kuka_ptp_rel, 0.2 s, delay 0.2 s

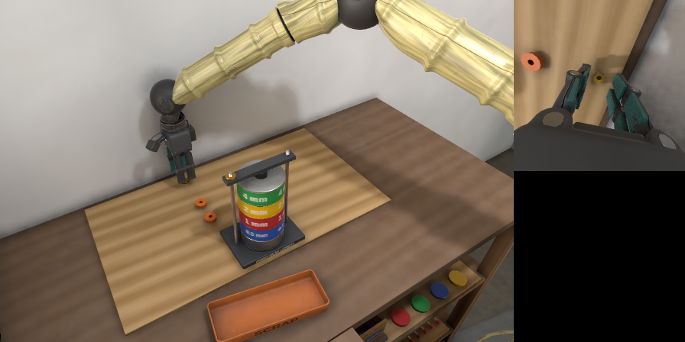R joints 115 30 28 67 135 59 -29, 924 -410 53, 0 0 -100, 65 -76 0, 40. Torso joints 595. Base. Camera 552 348 748, 16 -74 -65, -98 -18 -3

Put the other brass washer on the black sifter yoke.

PTP_REL {A1 -0.40, A2 0.00, A3 0.06, A4 -0.01, A5 -0.12, A6 -0.36, A7 0.08}
